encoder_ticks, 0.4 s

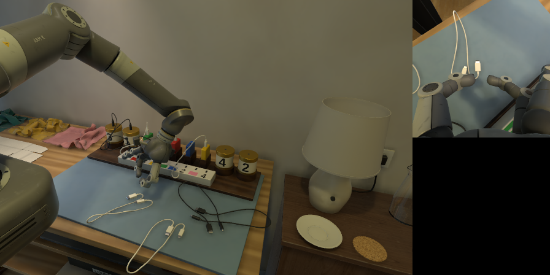R joints -24 76 -44 87 -84 -96 111, 546 47 77, -37 39 -84, 64 76 7, 22, tips 0 -24 158, 30 124 157, 0 22 160, -30 124 158. Torso joints 975. Base. Camera -74 -423 627, 84 30 -45, 36 -93 4
1771,2912,1547,3034,1089,960,3307,22,0,-24,158,30,124,157,0,22,160,-30,124,158,975,0,0,2048

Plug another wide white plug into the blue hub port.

1772,2932,1549,3028,1100,979,3290,22,0,-24,158,30,124,157,0,22,160,-30,125,156,976,0,0,2048
